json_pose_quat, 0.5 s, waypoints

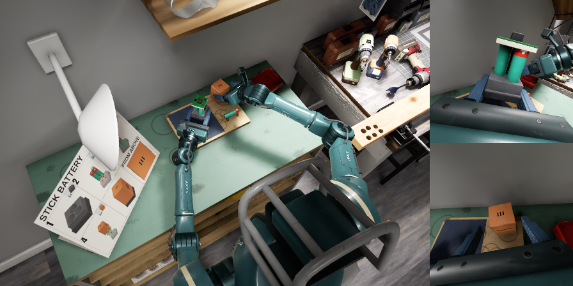R 686 -247 965, 75 17 -64, 22 -97 1, 84. L 637 -107 981, 69 -73 -2, -73 -69 0, 53. Base. Camera 27 227 2014, 39 -27 -88, -50 -87 4
{"right": {"position": [0.686, -0.247, 0.965], "rotation": [0.045, -0.899, -0.103, -0.424], "gripper": 0.084}, "left": {"position": [0.637, -0.107, 0.981], "rotation": [0.280, 0.655, -0.281, 0.643], "gripper": 0.053}, "base": [0.000, 0.000, 0.000]}

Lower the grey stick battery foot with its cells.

{"right": {"position": [0.582, -0.163, 1.042], "rotation": [0.125, -0.863, -0.275, -0.405]}, "left": {"position": [0.637, -0.107, 0.982], "gripper": 0.044}}
